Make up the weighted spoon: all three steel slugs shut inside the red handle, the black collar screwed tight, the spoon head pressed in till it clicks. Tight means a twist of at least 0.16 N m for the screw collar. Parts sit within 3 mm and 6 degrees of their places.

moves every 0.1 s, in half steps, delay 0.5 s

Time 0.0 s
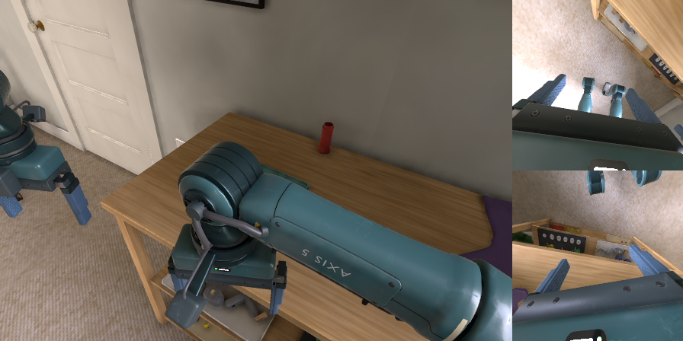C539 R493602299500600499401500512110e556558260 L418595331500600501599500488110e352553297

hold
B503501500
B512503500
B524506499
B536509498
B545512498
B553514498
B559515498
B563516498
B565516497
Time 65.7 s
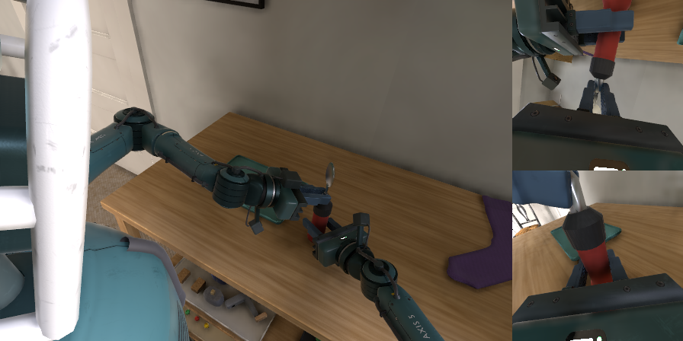C539 R538640370461525589592499540035e567608250 L540613365591532526473500596014e431595398

L500500500
hold
hold
hold
R505496494 L488500497
R511490479 L467496490
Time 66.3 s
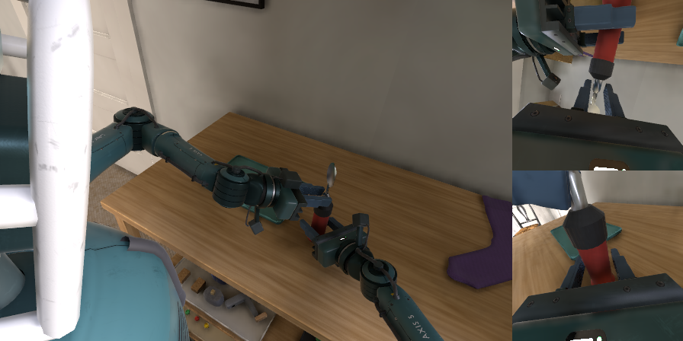C539 R537640370461526589592499540053e567608250 L540614365591532525473500596029e431595398

R518482458 L441492482
R526478442 L421490475
R530474434 L418490475
R530474431 L431492480
R527476439 L455496487
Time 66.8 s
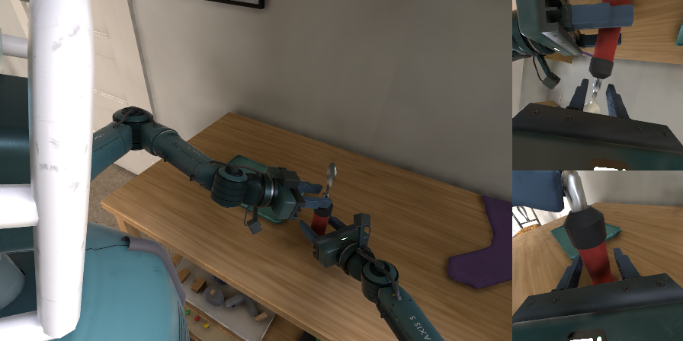C539 R538640369461525589592499540058e567607249 L539613365591533525473500596034e431595398

R521482451 L481498495
R514488469
L500500500
hold
hold
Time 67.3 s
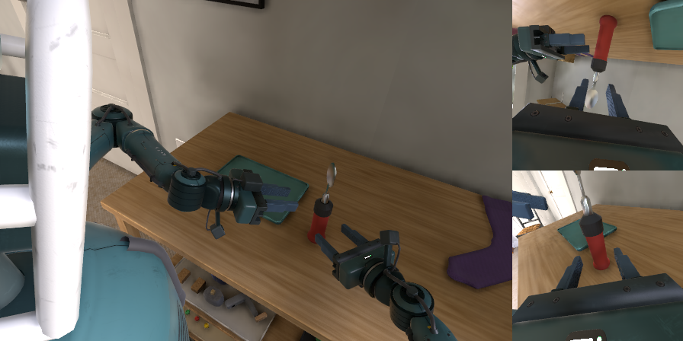C539 R545633353462525589592499540058e569603234 L520611359591532525473500596034e418594399

R500500500
hold
hold
hold
hold
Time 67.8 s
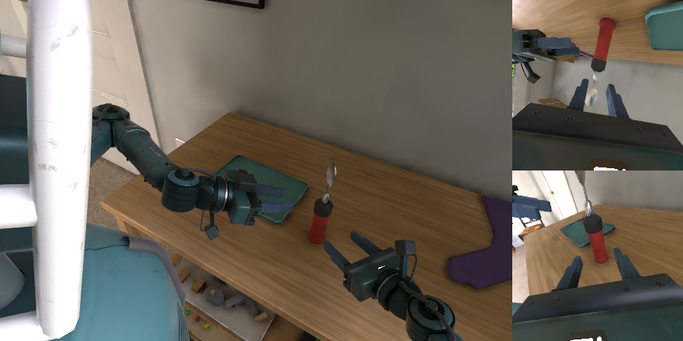C539 R547631348461525589592499540058e569601226 L519611359591532525473500596034e416594399

hold
hold
hold
hold
hold
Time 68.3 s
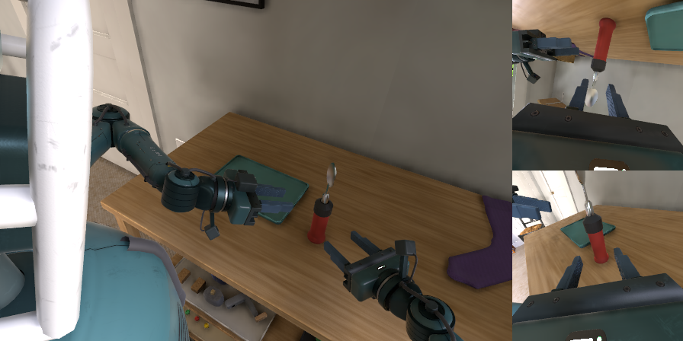C539 R547631348461525589592499540058e569601226 L519611359591532525473500596034e416594399

done
